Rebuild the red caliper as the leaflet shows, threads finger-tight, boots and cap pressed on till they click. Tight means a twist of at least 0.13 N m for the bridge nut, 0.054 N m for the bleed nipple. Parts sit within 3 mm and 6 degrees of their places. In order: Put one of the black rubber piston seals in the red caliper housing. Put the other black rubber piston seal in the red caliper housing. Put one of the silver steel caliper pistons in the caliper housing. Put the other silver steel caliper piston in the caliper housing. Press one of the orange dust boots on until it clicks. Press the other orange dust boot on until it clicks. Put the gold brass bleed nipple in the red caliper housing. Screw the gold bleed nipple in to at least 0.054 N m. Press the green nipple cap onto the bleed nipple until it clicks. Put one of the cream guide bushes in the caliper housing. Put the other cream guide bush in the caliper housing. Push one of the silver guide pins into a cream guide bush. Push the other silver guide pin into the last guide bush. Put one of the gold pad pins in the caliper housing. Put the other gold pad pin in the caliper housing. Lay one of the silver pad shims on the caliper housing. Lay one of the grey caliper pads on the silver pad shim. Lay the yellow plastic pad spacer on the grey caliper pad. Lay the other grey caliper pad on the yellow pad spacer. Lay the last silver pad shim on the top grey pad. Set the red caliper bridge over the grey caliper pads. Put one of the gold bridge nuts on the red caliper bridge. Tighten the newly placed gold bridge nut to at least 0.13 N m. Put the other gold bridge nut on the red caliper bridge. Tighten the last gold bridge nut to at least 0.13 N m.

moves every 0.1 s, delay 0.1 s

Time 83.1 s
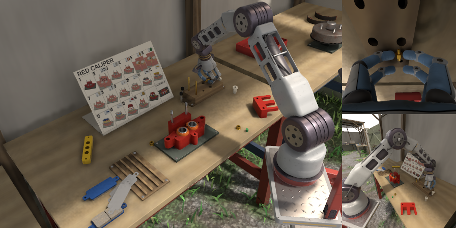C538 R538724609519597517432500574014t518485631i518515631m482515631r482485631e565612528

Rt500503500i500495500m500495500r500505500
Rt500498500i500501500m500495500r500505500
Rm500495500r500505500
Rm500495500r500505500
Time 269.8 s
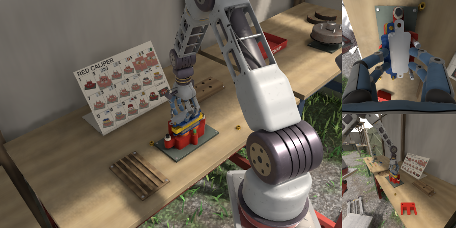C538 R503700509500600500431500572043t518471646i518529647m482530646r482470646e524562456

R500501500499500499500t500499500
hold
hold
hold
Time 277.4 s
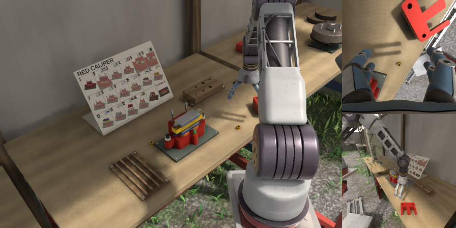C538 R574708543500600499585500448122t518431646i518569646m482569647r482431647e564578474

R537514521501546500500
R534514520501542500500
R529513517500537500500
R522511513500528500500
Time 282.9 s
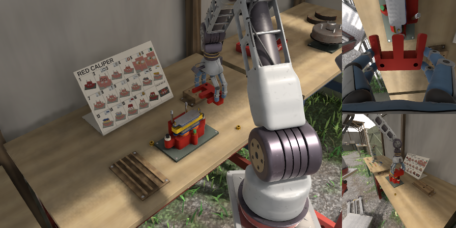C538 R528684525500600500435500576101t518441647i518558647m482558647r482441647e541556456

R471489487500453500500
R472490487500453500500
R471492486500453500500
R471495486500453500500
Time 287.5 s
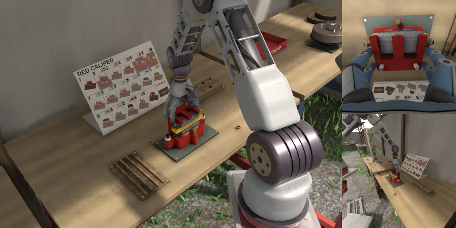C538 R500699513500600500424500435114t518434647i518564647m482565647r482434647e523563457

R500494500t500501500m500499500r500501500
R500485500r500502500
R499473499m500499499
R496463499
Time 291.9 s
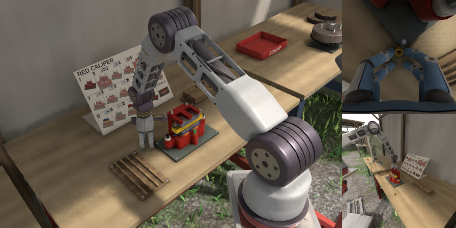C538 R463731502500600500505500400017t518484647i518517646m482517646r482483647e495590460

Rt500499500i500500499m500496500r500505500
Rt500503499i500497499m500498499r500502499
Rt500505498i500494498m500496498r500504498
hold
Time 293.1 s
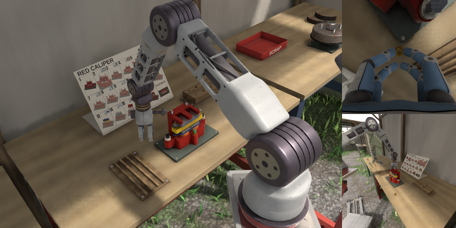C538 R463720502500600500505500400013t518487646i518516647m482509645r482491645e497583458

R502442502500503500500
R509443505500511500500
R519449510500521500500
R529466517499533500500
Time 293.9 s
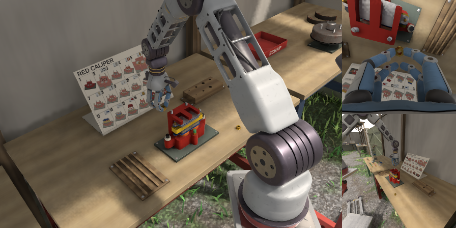C538 R480689511500600500441500419013t518487646i518516647m482509645r482491645e514561451

R515503508500517500500
R507503504500509500500
hold
hold
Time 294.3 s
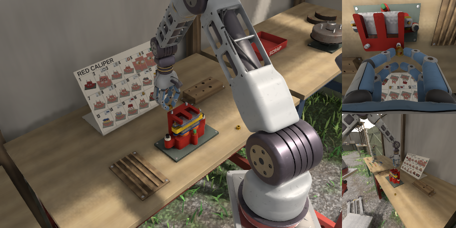C538 R486690514500600500424500435013t518487646i518516647m482509645r482491645e518562453

hold
R503502498
R506504495
hold
hold
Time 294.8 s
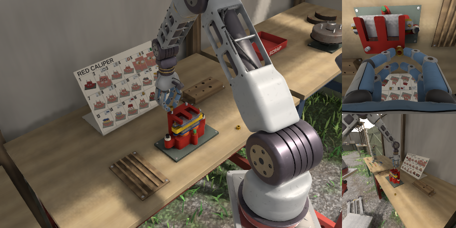C538 R487691512500600500424500435013t518487646i518516647m482509645r482491645e518561453

R500503500
R500505500
R500506500
R500505500
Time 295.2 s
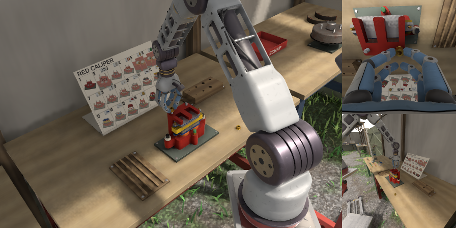C538 R487693512500600500424500435013t518487646i518516647m482509645r482491645e518562454

R500504500
hold
hold
hold
Rt500502499i500497499
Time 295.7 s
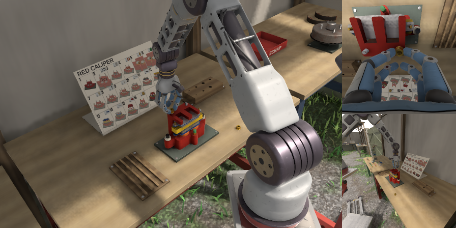C538 R487694512500600500424500435013t518487646i518516647m482509645r482491645e518563454

Rt500501500i500499500
Rt500499500i500501500m500501500r500499500
Ri500501500
Rt500499500i500501500m500502500r500498500
Rt500499500i500502500m500502500r500498500
Rt500496500i500504500m500504500r500496500
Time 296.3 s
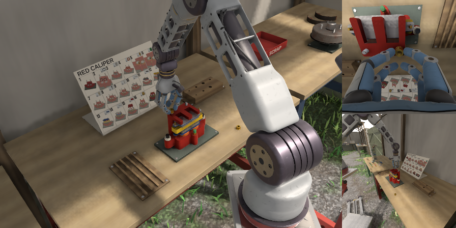C538 R487694512500600500424500435016t518485647i518517647m482511645r482490645e518563454

Rt500497500i500503500
Ri500501500m500505501r500495501
Rt500499500i500499500m500504502r500495502
Rm500504502r500495502
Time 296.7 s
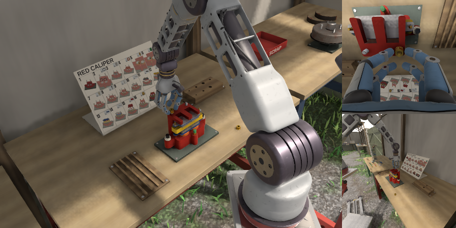C538 R487694512500600500424500435022t518482647i518520647m482515645r482486645e518563454

R499501500m500503501
R505501499500499500500
R517501499
R518500501r500499500
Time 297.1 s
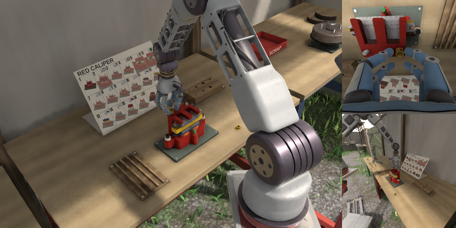C538 R489694512500600500425500434022t518481647i518520647m482518646r482482647e518563454

R504500504
R491500507
R488499511
R487499515i500497499
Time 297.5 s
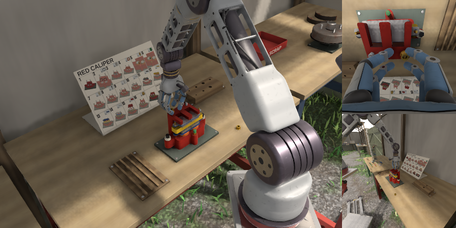C538 R491694513500600499425499434027t518481647i518524648m482519646r482481647e519563455

R491500515i500491498
R489500505i500489497
R480500488i500489497
R481500480i500497499
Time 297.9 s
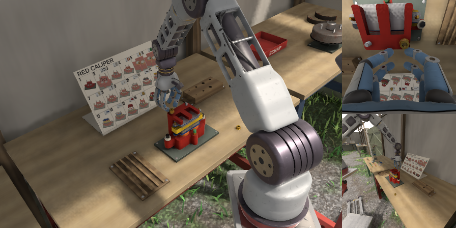C538 R485694517500600500425500434021t518481647i518518646m482519646r482481647e517566457

R496500485i500501500
R508500491i500503501
R513501488
R513501485
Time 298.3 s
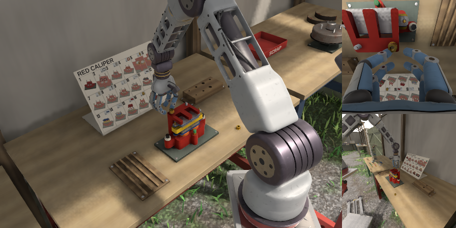C538 R483694512500600501425500434025t517477648i518518646m482519646r482481647e515563454

R510501484t502508498
R511500496t501509497
R520500512t501508497
R519500520t500502499
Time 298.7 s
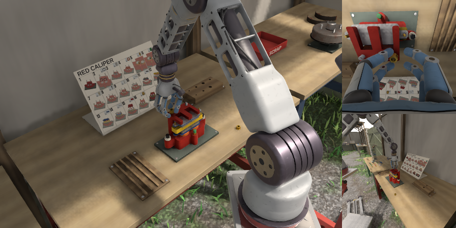C538 R489694508500600500425500434020t519482646i518519646m482519646r482481647e517560452

R504500514t500499501
R492500509t499498501
R487500511
R486500516t500499500
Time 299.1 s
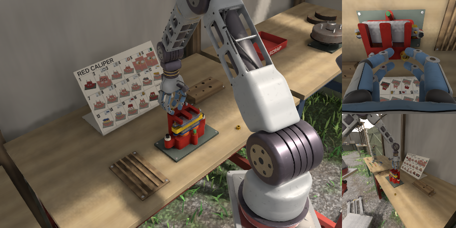C538 R491694513500600499425499434025t519482646i518523648m482519646r482481647e520562455

R490500516i500493498
R489499505i500491498
R481500488i500491498
R482500480i500497500
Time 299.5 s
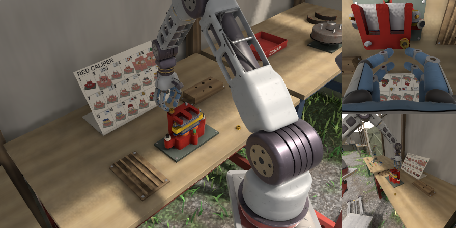C538 R485694517500600500425500434022t519481646i518519646m482519646r482481647e517566457

R495500485i500501500
R508500490
R513501488
R513501485t501504499
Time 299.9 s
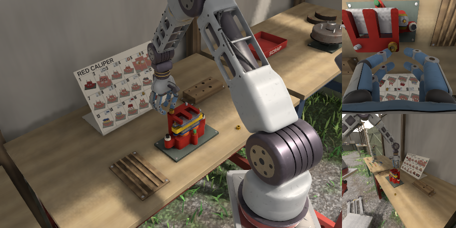C538 R483694512500600501425500434027t517476648i518519646m482519646r482481647e515563454

R509501485t501508498
R511500496t501509498
R520500512t500509498
R519500519t500503500
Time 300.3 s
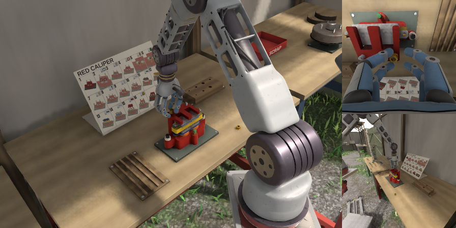C538 R489694508500600500425500434021t519482646i518519646m482519646r482481647e517561452

R504500514t500499500
R492500509t500497501
R487500511
R487500515i500497500
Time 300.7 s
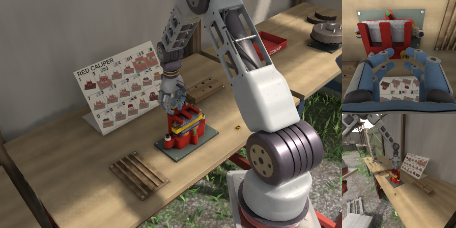C538 R490694513500600499425499434026t519482646i518524647m482519646r482481647e520562455

R491500515i500492499
R489499505i500490498
R480500488i500490498
R482500480i500496499
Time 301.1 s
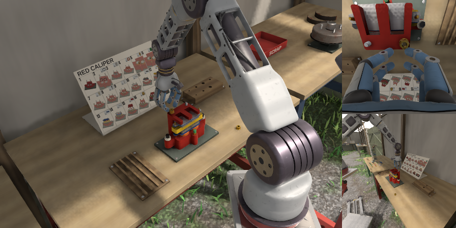C538 R485694517500600500425500434021t519481647i518519647m482519646r482481647e517566457

R496500486i500501500
R508500491
R512501488
R512501485
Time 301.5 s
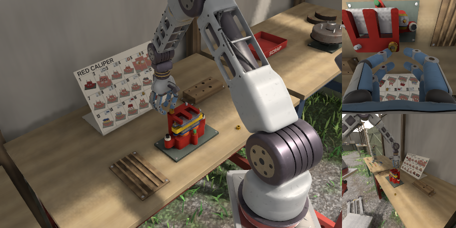C538 R483694512500600501425500434025t517476648i518518646m482519646r482481647e515564454

R510501484t501508497
R512500495t501510497
R520500512t500509497
R518500520t500502500
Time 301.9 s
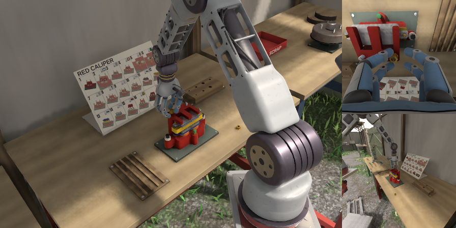C538 R489694508500600500425500434020t519482646i518519646m482519646r482481647e517560452

R504500514t500498501
R492500509
R487500512
R487500516i500498500
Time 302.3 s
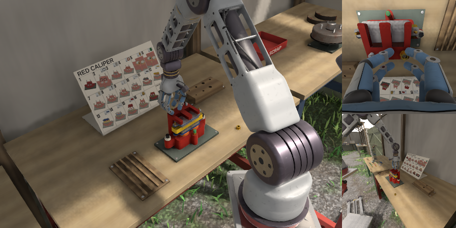C538 R490694513500600499425499434026t519482646i518524647m482519646r482481647e519563455

R491500515i500492499
R489499504i500490498
R480500488i500490498
R482500480i500497499
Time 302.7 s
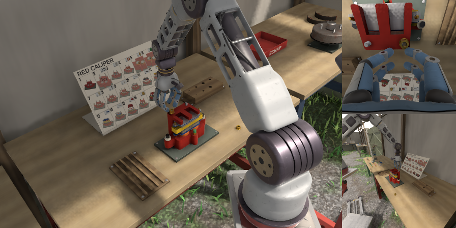C538 R485694517500600500425500434021t519482647i518519647m482519646r482481647e517566457

R496500485i500501500
R508500491
R513501488
R513500485i500501500
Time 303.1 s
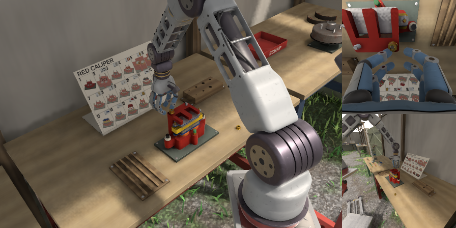C538 R483694512500600501425500434026t517476648i518518646m482519646r482481647e515564454

R509501484t501507498
R505501496t501509497
R502500513t500508498
R501500520t500505498
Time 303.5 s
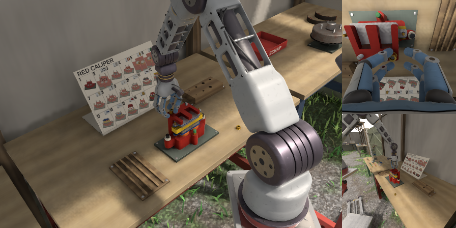C538 R487694508500600500425500434021t519482646i518519646m482519646r482481647e517561452

R499499513t499503499
hold
Rt499501500
hold
R506500499t499500501
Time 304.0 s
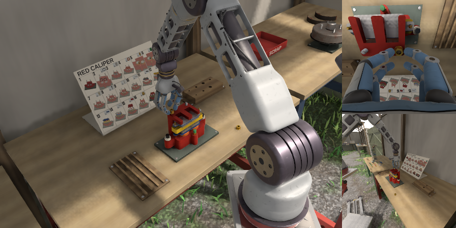C538 R487694512500600500425500434019t519484645i518519646m482519646r482481647e517563454

R518500499t500499501
R518500501t500498501
R505500504
R492500507t500498500
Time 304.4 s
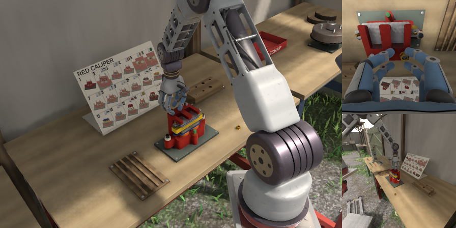C538 R492694512500600500425500434021t518483646i518520647m482519646r482481647e520562455

R487499511
R486499515501501500500
R491500515i500492498
R489500505i500490498
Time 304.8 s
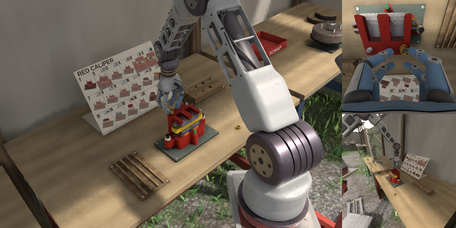C538 R488694516500600499425500434029t518481647i518526648m482519646r482481647e518564456

R480501488i500490498
R481501480i500496499
R496500486i500501500
R508499491
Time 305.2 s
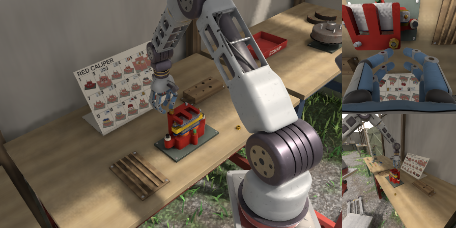C538 R482695513500600500425500434020t518481647i518517646m482519646r482481647e514565455

R513500488
R512501485t502504499
R510501484t502508498
R511500495t502510498
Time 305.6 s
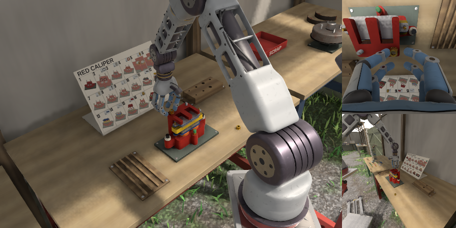C538 R486694509500600500425500434028t518474648i518518646m482519646r482481647e516562453

R520500512t501509498
R519501520t500501500
R505500515t499498500
R492500510
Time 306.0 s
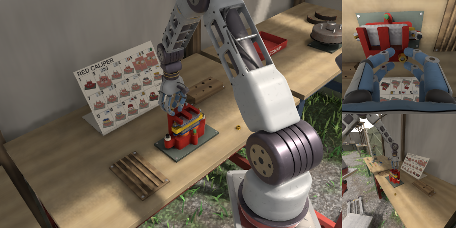C538 R492694510500600500425500434018t519484646i518519646m482519646r482481647e520561454

R487500511
R486499515
R490500515i500492499
R489499505i500491498
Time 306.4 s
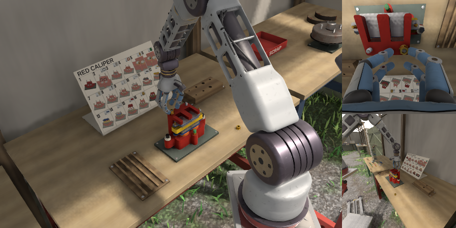C538 R488695516500600499425500434029t518481646i518526648m482519646r482481647e518565456

R480500488i500490498
R482500480i500497499
R496500485i500501500
R508500491
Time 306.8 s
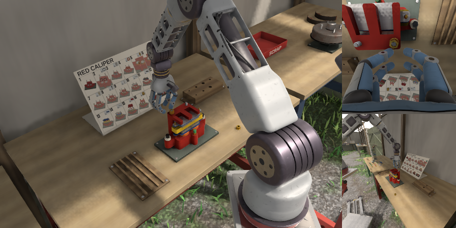C538 R482694513500600500425500434019t518481646i518517646m482519646r482481647e514565455

R512501488t501501500
R513501485
R510501484t502508498
R511500495t501510498
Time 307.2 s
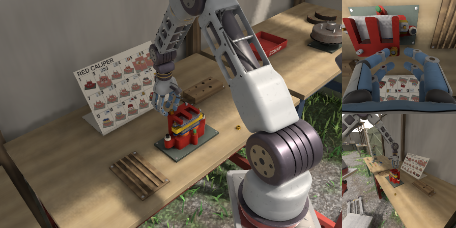C538 R486694509500600500425500434029t518474648i518519646m482519646r482481647e516562453

R520500512t501509498
R519500520t500501500
R505500514t500498500
R492500509
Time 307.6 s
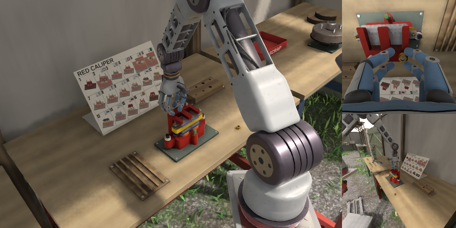C538 R492694511500600500425500434019t519484646i518519646m482519646r482481647e520561454

R487500511
R487500515i500498500
R491500515i500492499
R489499505i500490498
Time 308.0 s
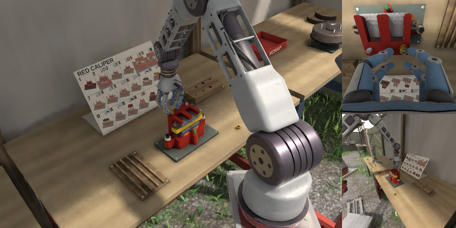C538 R488695516500600499425500434029t519481646i518526648m482519646r482481647e518565456

R480500488i500490498
R481501481i500496499
R495500486i500501500
R508499490
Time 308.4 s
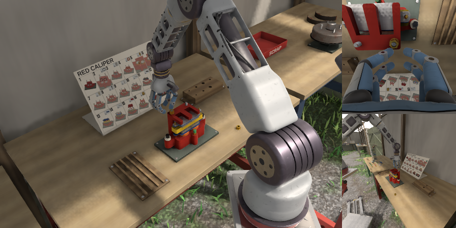C538 R482695513500600500425500434019t519481646i518517646m482519646r482481647e514565455

R513500487t500501500
R514501484
R510502485t501508499
R511501496t501510498
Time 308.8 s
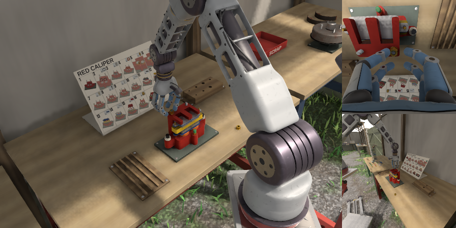C538 R486694509500600500425500434028t518474648i518519646m482519646r482481647e516562453

R519500512t501509498
R517500519t500502499
R503500513t500498500
R492500508
